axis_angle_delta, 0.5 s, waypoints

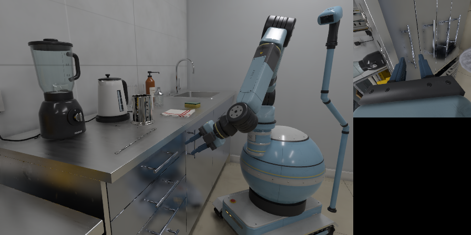R 798 334 109, 59 -57 -57, -41 40 -82, 35. Camera 1121 1034 407, -34 -91 -23, -93 36 -2

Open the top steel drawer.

position: 8.5 -6.0 -7.6; rotation: -0.01 0.06 -1.00 0.5
